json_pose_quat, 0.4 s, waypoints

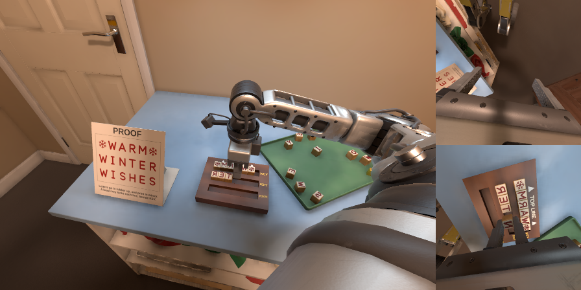R 338 -296 72, 0 0 -100, 66 -75 0, 21. L 283 189 277, 0 0 -100, 0 100 0, 110. Base. Head -37 43. Camera 106 -50 474, 58 -44 -68, -61 -79 0
{"right": {"position": [0.338, -0.296, 0.072], "rotation": [0.001, -0.936, -0.352, -0.001], "gripper": 0.021}, "left": {"position": [0.283, 0.189, 0.277], "rotation": [0.001, 0.000, -1.000, 0.001], "gripper": 0.110}, "base": [0.000, 0.000, 0.000], "head": [-0.653, 0.751]}

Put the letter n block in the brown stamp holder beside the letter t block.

{"right": {"position": [0.339, -0.296, 0.056], "gripper": 0.012}}
